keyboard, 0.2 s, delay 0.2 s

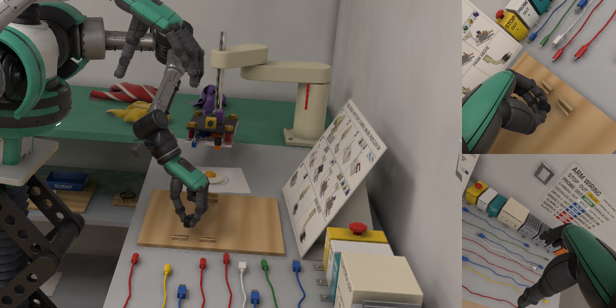R -94 257 1175, 0 100 0, 100 0 -7, 96, tips 15 -12 123, 21 106 124, 4 106 125, -13 107 122, -28 104 102. L -46 666 1582, 0 100 0, -95 0 31, 1, tips 13 -39 123, 24 -63 126, 6 -48 121, -10 -40 61, -21 -40 55. Base. Camera 713, 2 31 95, 100 -8 0

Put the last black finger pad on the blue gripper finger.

L> d3 r15 w38 q8 x1 ring 0 0 -1 little 0 -1 -1
